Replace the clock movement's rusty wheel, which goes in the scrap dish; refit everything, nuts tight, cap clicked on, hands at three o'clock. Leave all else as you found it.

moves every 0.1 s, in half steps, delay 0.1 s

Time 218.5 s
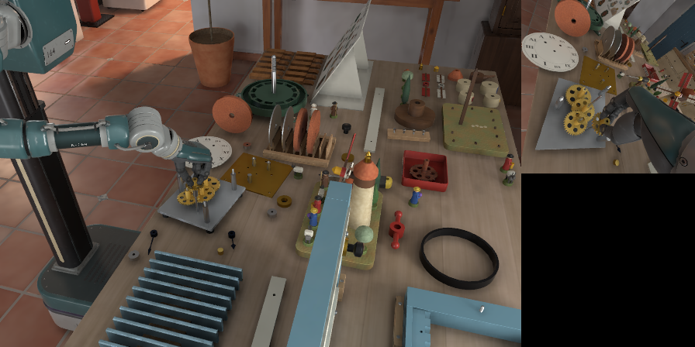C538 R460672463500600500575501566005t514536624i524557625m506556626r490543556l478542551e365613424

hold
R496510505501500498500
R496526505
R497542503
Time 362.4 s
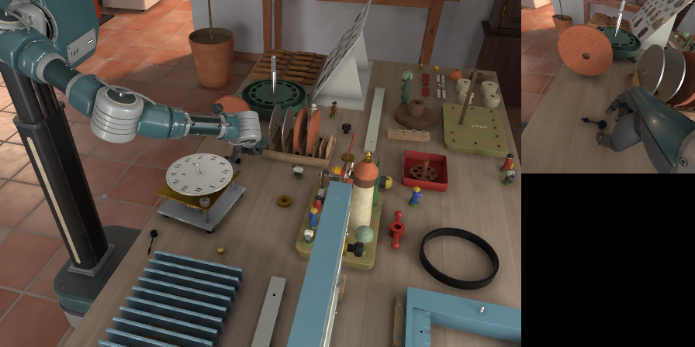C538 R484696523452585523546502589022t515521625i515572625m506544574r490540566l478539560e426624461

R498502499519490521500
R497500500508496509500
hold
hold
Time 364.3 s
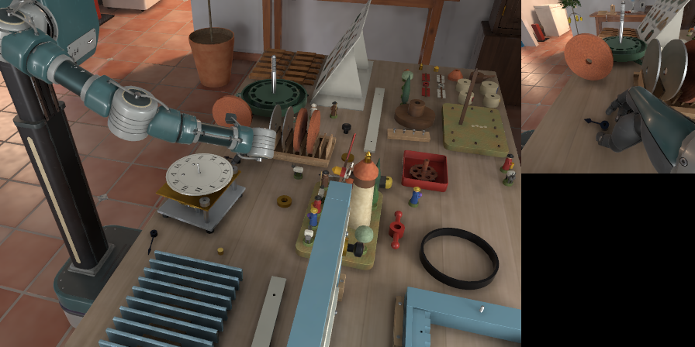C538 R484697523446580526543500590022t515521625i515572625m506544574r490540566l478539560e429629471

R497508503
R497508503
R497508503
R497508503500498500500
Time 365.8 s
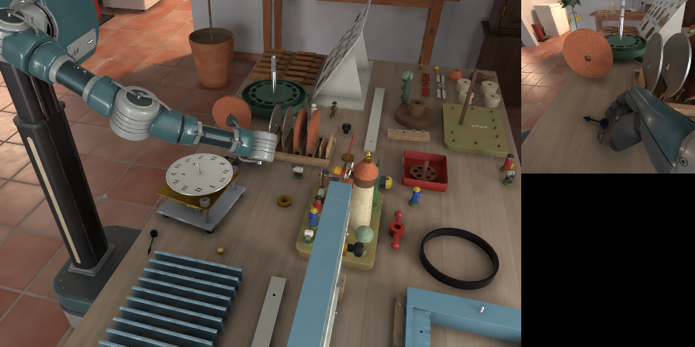C538 R484700523445580526543500590015t515525624i515567625m506544574r490540566l478539560e429631473

Ri500495500
Rt500503500i500495500
Rt499503500i500495500
Rt500503500i501495500
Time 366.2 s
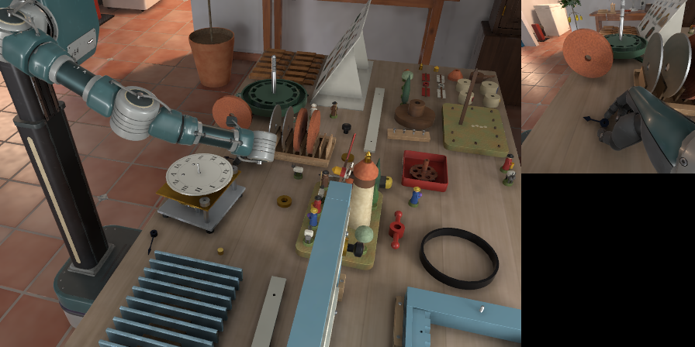C538 R484700523445580526543500590009t515528624i515562626m506544574r490540566l478539560e429631473

Rt500503500i501495500
Rt500501500i500498500
Rt500503499i500496498r500500499
Rt501507498i501493497m500500497r500500497l501500497
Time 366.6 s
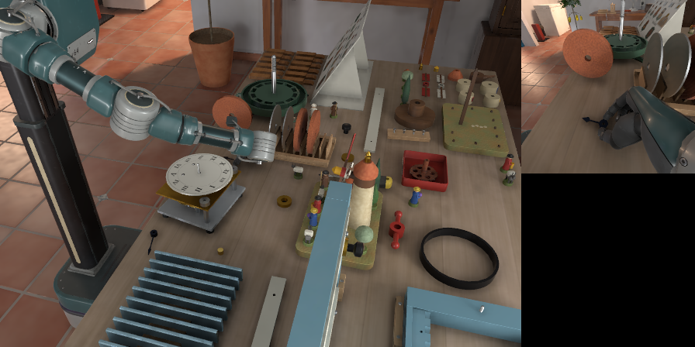C538 R484700523445580526543500590007t515529624i516558625m506544574r490540566l478539559e429631473

hold
Rt501508498i501493498m500500497r500500497
Rm500500497r500500497l501500497
Rm500500497r500500497
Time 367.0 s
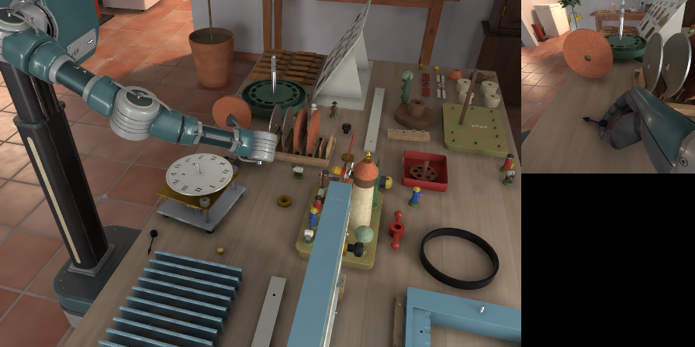C538 R484700523445580526543500590006t515530624i516558625m506544570r490540561l479539555e429631473

Rm500500497r500500497
Rm500500497r500500497l500500498
Rt500508498m500500497
hold
Rt501508498i501493498m500500497r499501498l500501499
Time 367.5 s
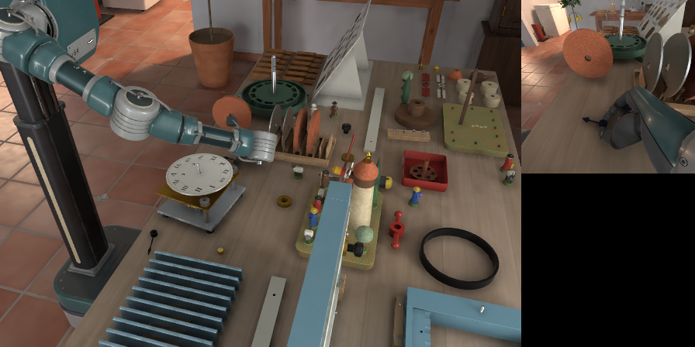C538 R484700523445580526543500590006t515530624i516558625m507544566r491540558l479539553e429631473

hold
hold
R496500502m500501499r500502499l500501499
hold
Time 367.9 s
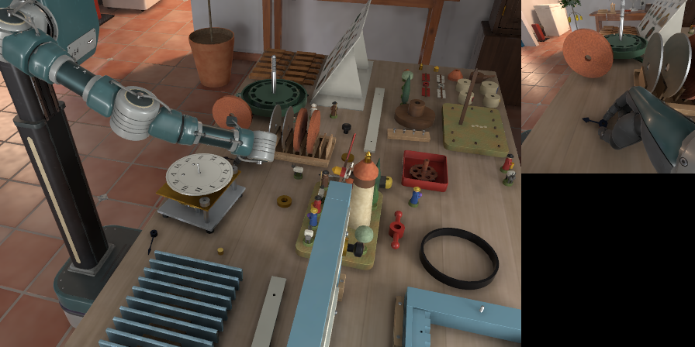C538 R484700523445580526543500590006t515530624i516558625m507545563r490541557l478540552e429631473

hold
hold
R497484503498498499500
R497470503498498496500
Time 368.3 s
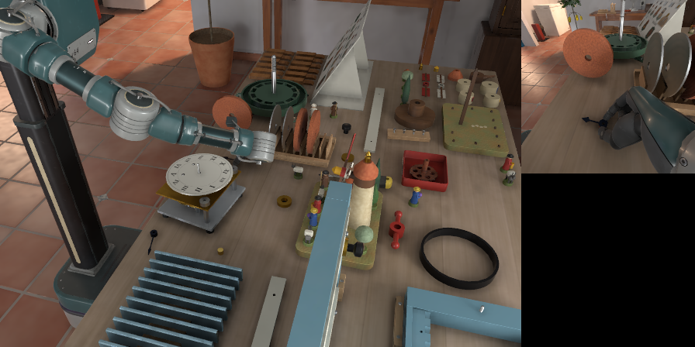C538 R484699523445580525543501590006t515530624i516558625m507545563r490542556l478541551e429630472

R497462503495500488500
R496466502489500478500
R493472502487500471500
R492480506485500467500
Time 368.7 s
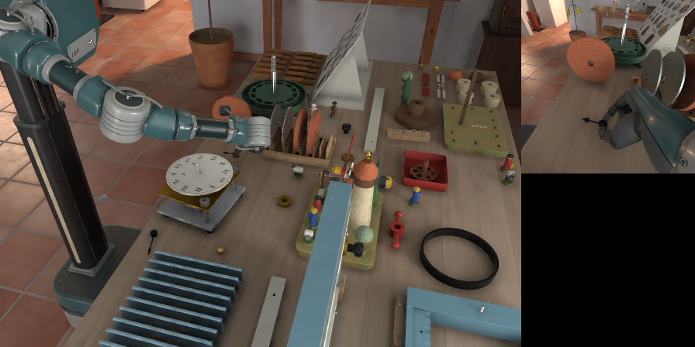C538 R484692522458588519542500591000t516535623i517553624m507545563r490542556l478541551e425624460

R492484506485500465500i501497499r500501499l500501499e482464452
R493486505484500466500
R495488503486500473500t499497502i499502502m500498511r500498510l501498509
R497494503493500486500t499498502l501497509
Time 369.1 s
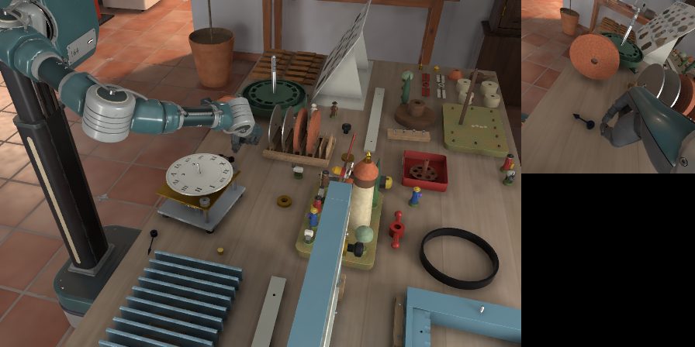C538 R483690523481598508542501591000t516536623i517552625m507543569r490541561l479540556e422616451

R499500502t499500502i499501502
Rt499503501i500498500
Rt500504501
Rt500502500i500499500
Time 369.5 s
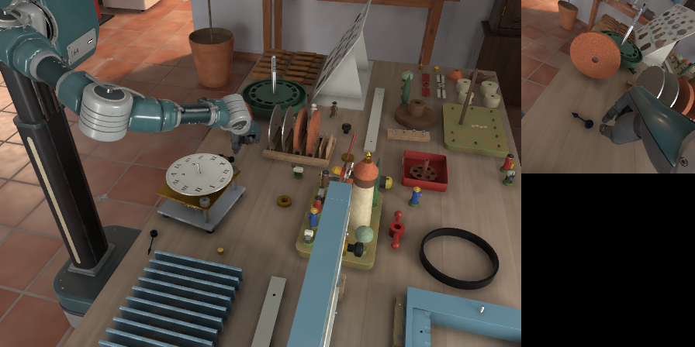C538 R483690523481598508543501590000t515538625i517552625m507543574r490540566l479539560e421616451

R496504502504502508500t500495500i499510500
R495510503510504519500t500489500i498515500
R492518504517506530500t500484500i499519500
R491522505521508535500i499513500
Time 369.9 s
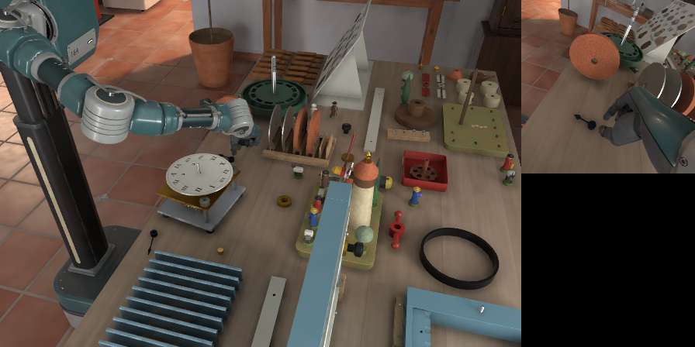C538 R482692523469594516545500589012t515528625i515566626m507544574r490540566l479539560e422621453

R488524505521510538500
R488524505520508539500
R489522504518508535500
R491518505516506528500
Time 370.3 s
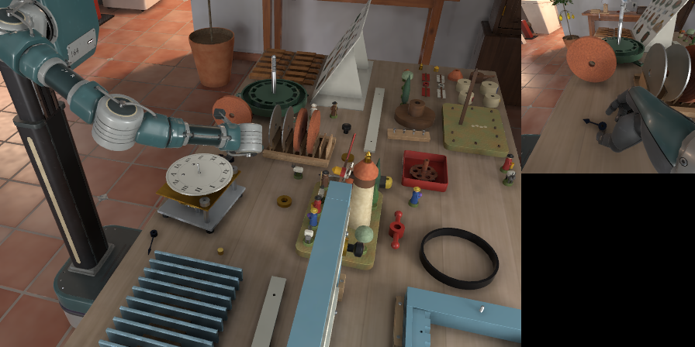C538 R479696524446578532551500586021t515521625i515572626m507544574r490540566l479539560e423630462

R493510502512504517500
hold
hold
hold
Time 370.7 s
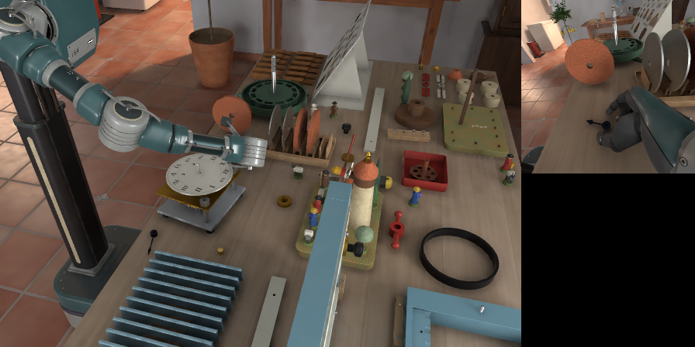C538 R479698525441572537552499585022t515521625i515572626m507544574r490540566l479539560e424633465

R499502504497490497500
R501506506495480496500
R499508507495478496500
R499508504497484497500
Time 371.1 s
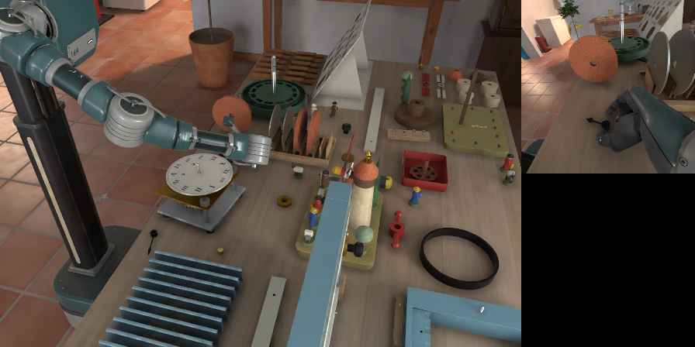C538 R479699525439574529542500591022t515521625i515572626m507544574r490540566l479539560e427633472

R499508502498492499500
R497508500
R496506502
hold
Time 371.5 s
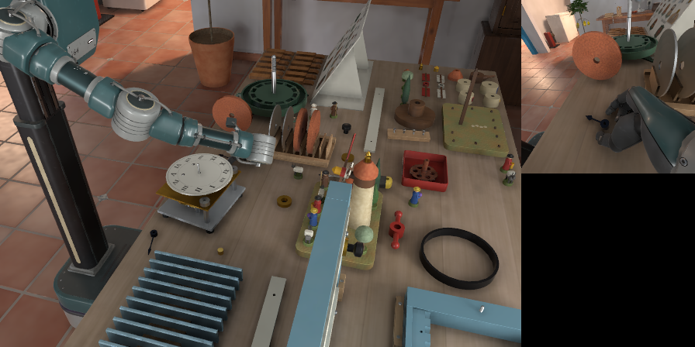C538 R479700525438574526539500592021t516521625i515572626m507544574r490540566l479539560e429633476

hold
Rt499504500i500497500
Rt499506500i500495500
hold
Rt499506500i500494500
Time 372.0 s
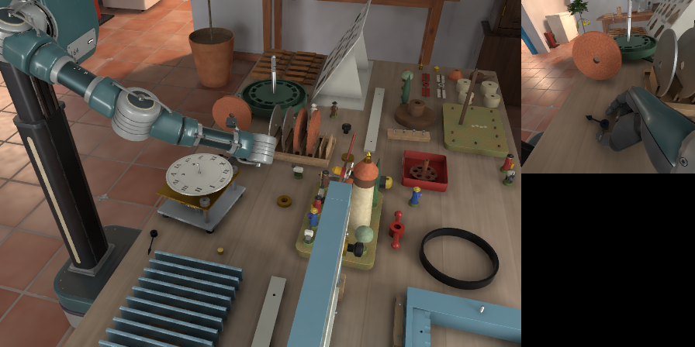C538 R479700525438574526539500592016t516525625i515570626m507543574r490540566l479539560e429633476

Rt499506500i500494500
Rt499506500i500493500
Rt499506499i500492499
Rt499506499i500491499
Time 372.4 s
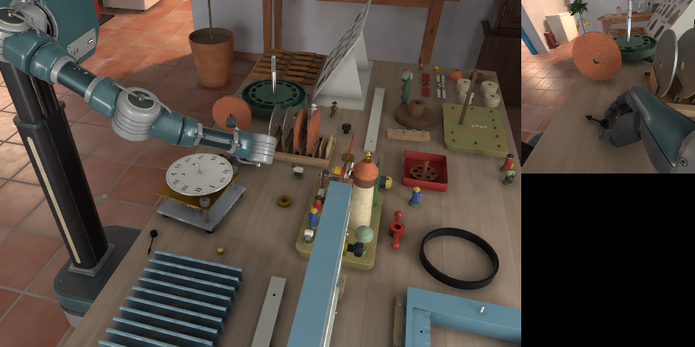C538 R479700525438574526539500592009t516531625i516566626m507543574r490540566l479539560e429633476

Rt498505499i500492499
Rt499501499i500497499
Rt500505498i501493497m500500499r500500499l500500499
Rt500508497i501490496m500500497r500500497l501500497
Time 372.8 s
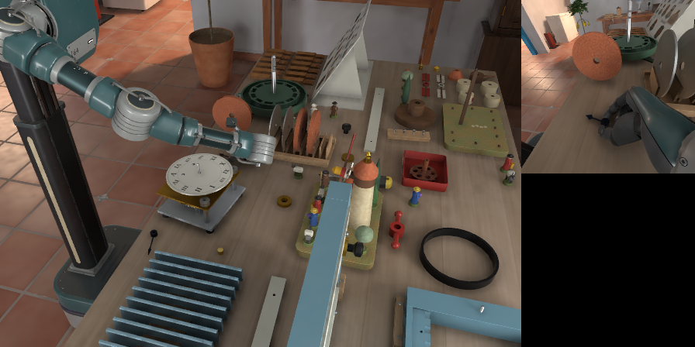C538 R479700525438574526539500592005t516533624i516562626m507544574r490540566l479539559e429633476

hold
Ri501492498m500500497r500500497l501501497
Rm500500497r500500497l501500497
Rm500500497r500500497l500500498
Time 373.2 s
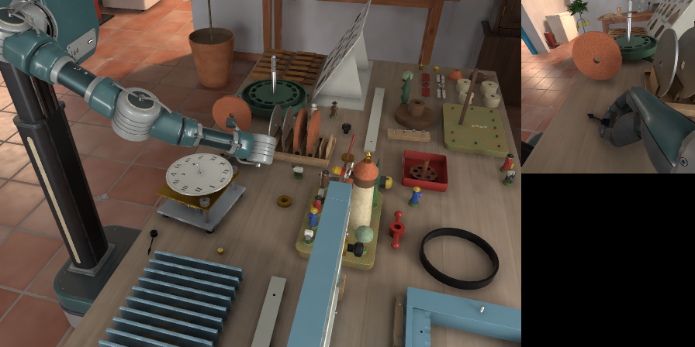C538 R479700525438574526539500592004t516533624i516561625m507544571r490540562l479539556e429633476

Rm500500497r500500497l500500498
hold
Rm500500497r500501497l500501498
hold
Rm500500497l500501498
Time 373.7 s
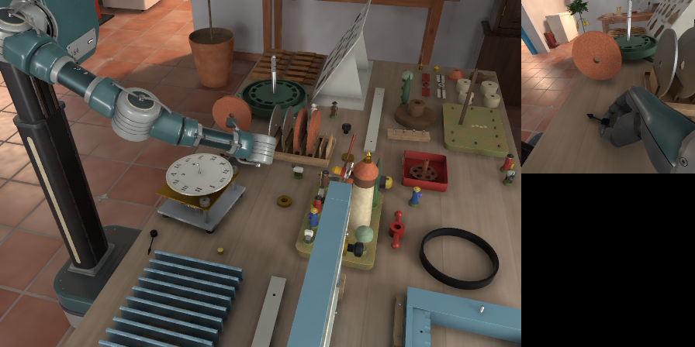C538 R479700525438574526539500592004t516534624i516561625m507544565r490541558l479540552e429633476

R494504501t500506499i501494499
R493504499t500502500i500498500m500500501l500500501
R491504498498498499500t500499500i500501500r500500501
R492502501502496494500t500499500
R493500502507492488500t500498500i500502500
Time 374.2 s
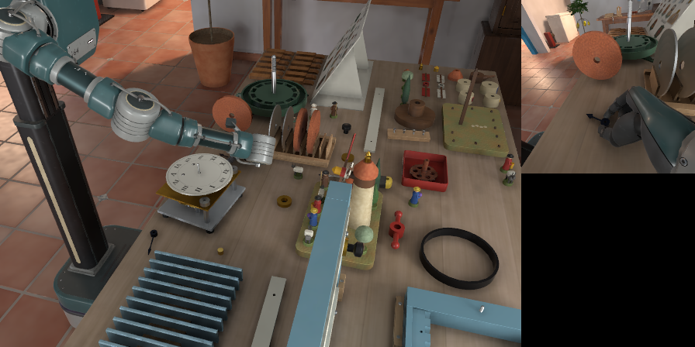C538 R479700525440575526538498593006t517532624i516563625m507544566r491541558l478540553e428633474

R496502502511492486500t500497500i500502500e500502503
R499506502511492486500t499495500i500504500
R497508503t498495500i500503500
R497510503t496495500
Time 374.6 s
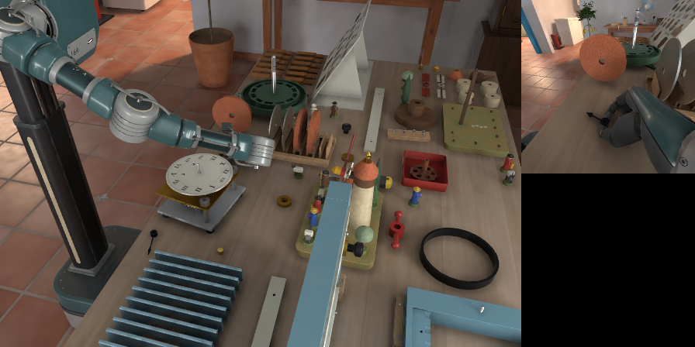C538 R479700525445578528532489594009t520531624i516566626m507544566r491541558l478540553e428633474

R496510502t494495500
Rt493500501i499495500m499500508r500499508l500499507
hold
Ri500494500
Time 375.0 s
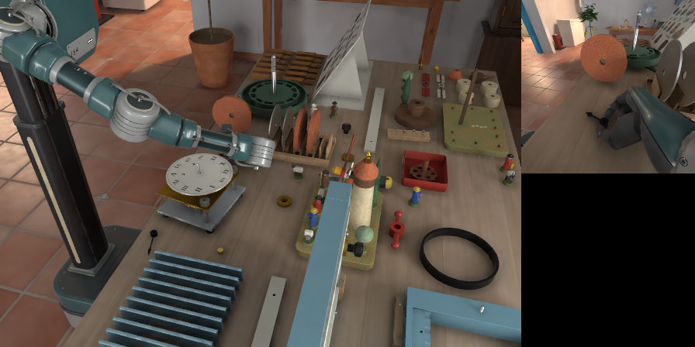C538 R479700525445578528532489594009t521530623i516566626m506543570r491540563l478539557e428633475

Rt494502501i500493500
Ri501492499m500500501
Rt494503500i501491499
Rt494501500i500495499
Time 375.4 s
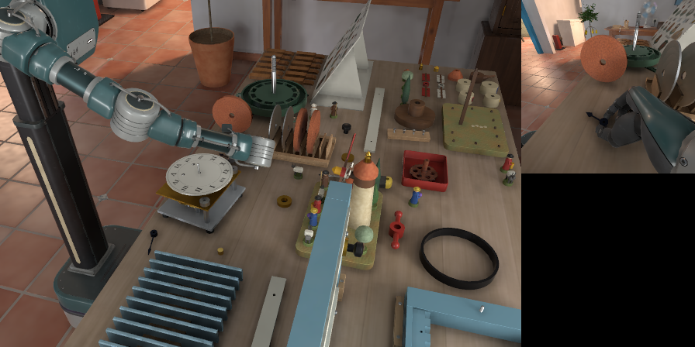C538 R479700525445578528532489594005t521532625i516560626m506544574r491540566l478539560e428633475

Rt494505498i501492497m500500499r500501499l501500499
Rt495508497i502489496m500500497r500500497l501500497
Ri502490497
Rm500500497r500500497l501500497
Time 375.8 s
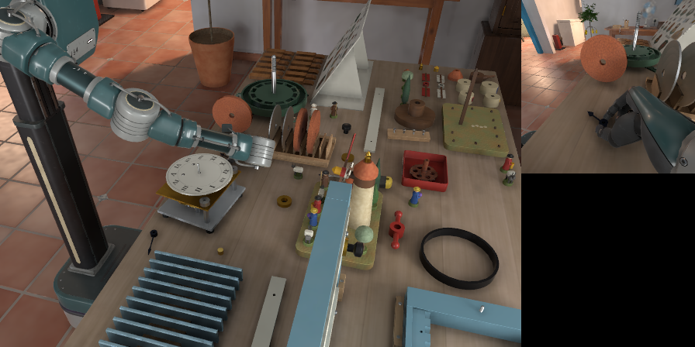C538 R479700525445578528532489594005t521531624i516558626m506544572r491540564l479539558e428633475

Rt495509498m500500497r500500497l501500497
hold
Rm500500497r499500497l500500498
hold
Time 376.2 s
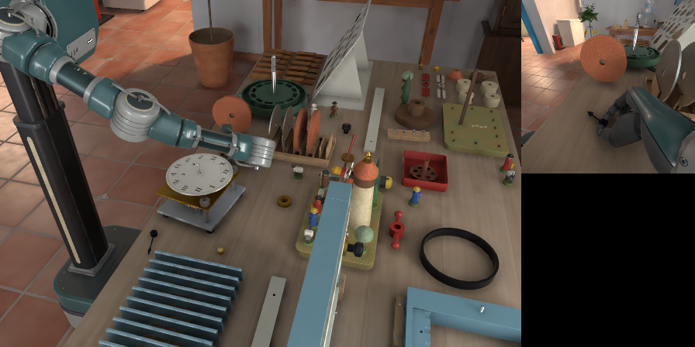C538 R479700525445578528532489594005t521531624i516558626m506544569r491540560l479539555e428633475

Rm500500497r500501497l500500498
hold
Rm500500497r500501498l500501498
hold
R493506505
R494500508496500502500m500501498r499501499l500501499
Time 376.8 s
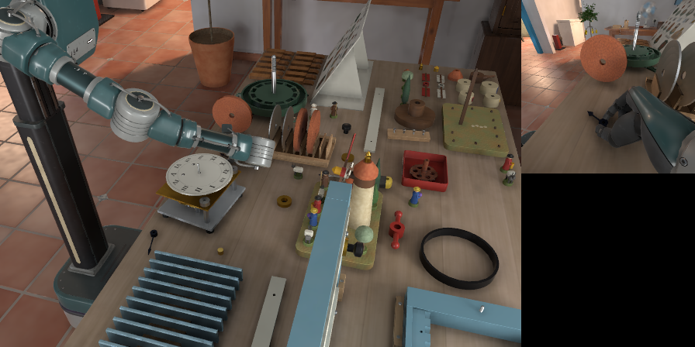C538 R479700525445578528532489594005t521531624i516558626m506544564r490541557l479540552e428633475

R494494508492500506500
R496490507487500510500
R498488506487500510500t499508498i501493498r500502499
Rt501506499i500495499m500500501r500501501l500500501
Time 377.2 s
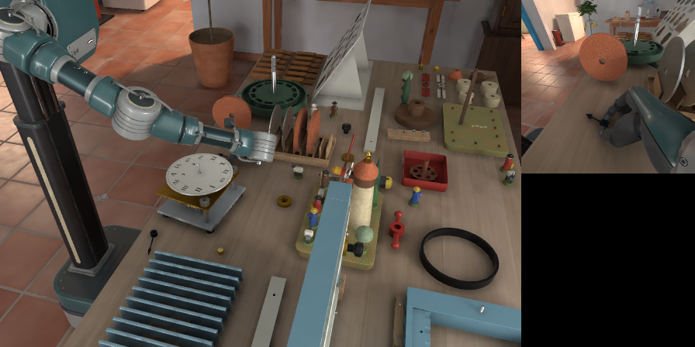C538 R479699525440577522532499595006t517531624i516558626m506545563r490542556l478541551e430631476

R497498500497500500500m500499503r500500502l501500502
Rt500505499m500499504r500499503l501499503
hold
R499490504
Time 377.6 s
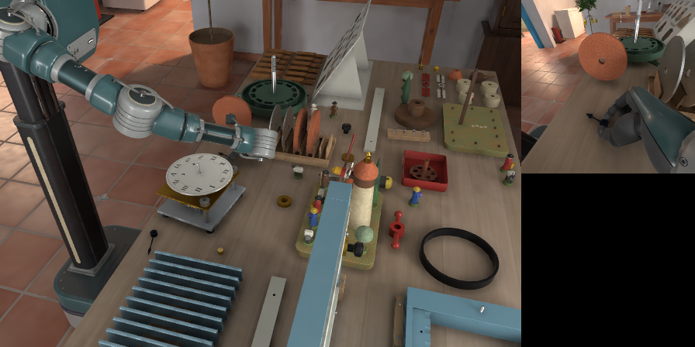C538 R479699525440577521532500595006t518531625i516559627m506544566r490542559l479540554e430631476

R500476503498500496500
R502468501496500486500
R499470502490500474500
R495476503488502467500i501494498m500500501r500500501l500500501e480464429
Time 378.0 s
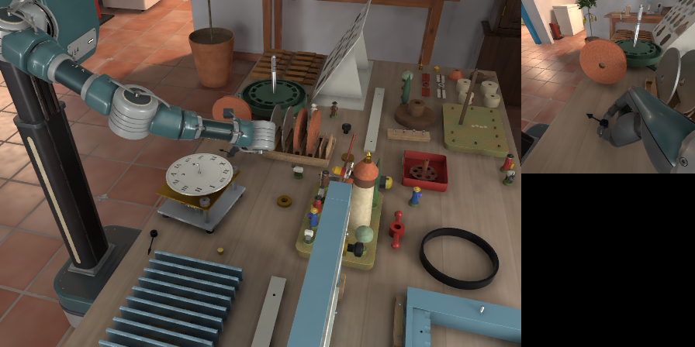C538 R480694525448583518532500595006t518531625i516559627m506544567r490542559l479540554e428627466

R492480504488502464500
R492484504488500464500
R492486506486498463500
R493486505488500461500
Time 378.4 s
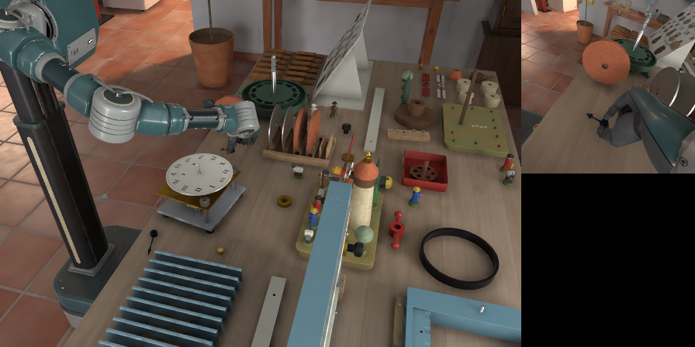C538 R479691525472596509532500595006t518531625i516559626m506544568r490542560l478540555e423619454

R493486505489500463500e484466463
R492488504488500464500
R493488505486500463500
R493488505486500463500
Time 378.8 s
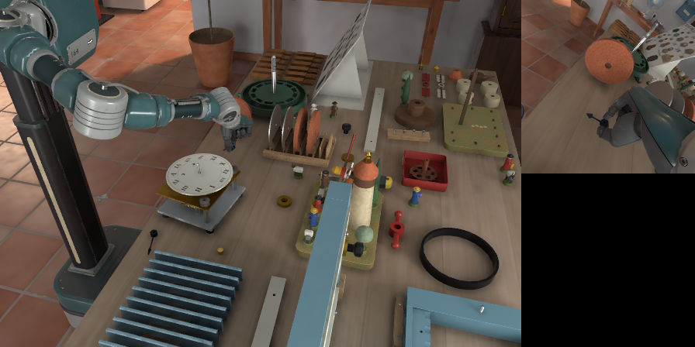C538 R479688525504600499533500595006t518531625i516559626m506544568r490542560l478540555e420611447

R495490503486500463500
R499494502486500463500
R504498501488498464500
R506502499488498464500
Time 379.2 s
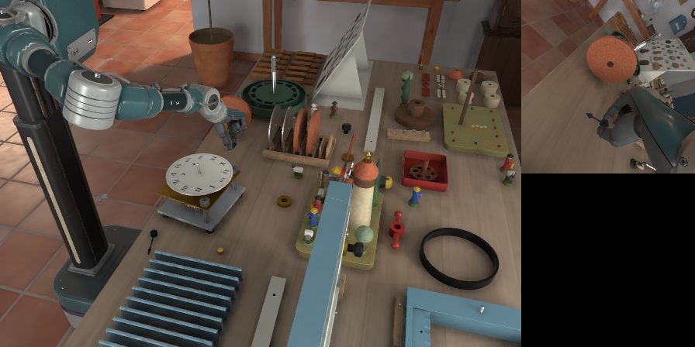C538 R480687525527596491532500595006t518531625i516559626m506544568r490542560l478540555e418606444

R507504498486500463500
R510504498488500461500
R510504498486500460500
R510504498485500462500
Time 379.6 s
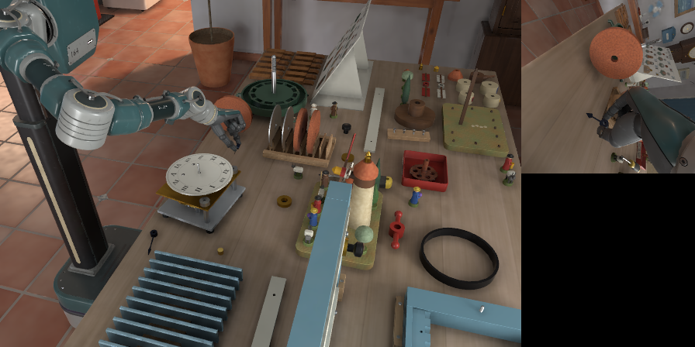C538 R483687524552583483532499595006t518531625i516559626m506544568r490542560l478540555e412619442

R510504498486500463500t501507498i501494498
R511504496486500463500t500506498m500500499r500500499l501500499
R510504498485500462500i501495498
R511504499486500460500t500506498i501494498
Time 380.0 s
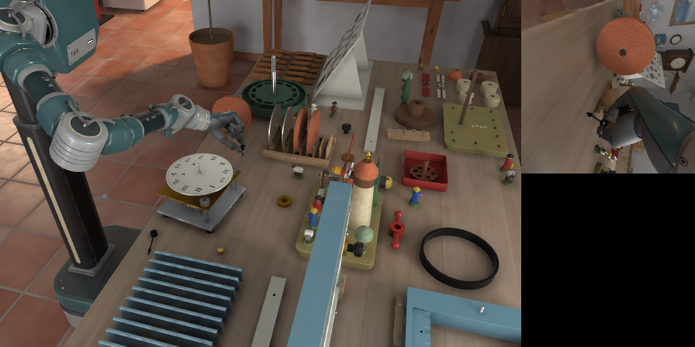C538 R486687523573564475533500595006t518531624i516559626m506544567r490542560l479540554e405632442

R511506499488498461500t501508498
R507508498488498470500t500507499
R502512501492500481500t500507498
R496514505t499505499i500495499
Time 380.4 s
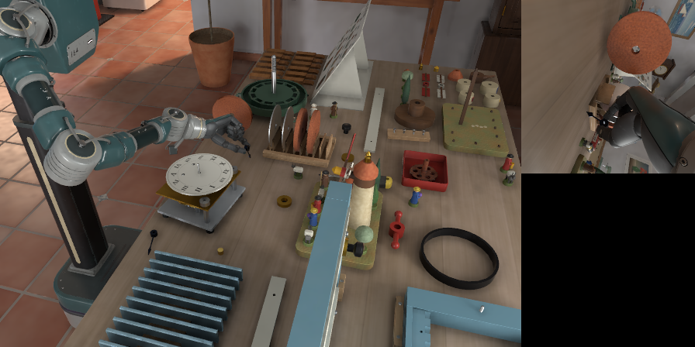C538 R489688522585545471532500595005t519531625i516559626m506544567r490542559l479540554e399642445

R488514505m500500501
R480510509r500500501e493504499
R473508511l500500501
R470506512500500503500
